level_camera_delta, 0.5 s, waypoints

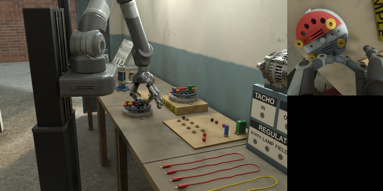R -6 474 1424, -1 100 -6, 97 0 -22, 0, tips 0 -12 158, 30 95 176, 0 6 160, -30 95 176. Base. Camera 1353, 0 29 96, 100 1 0

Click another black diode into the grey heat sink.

R500510499t500506496i500500500m500491495 B500500500
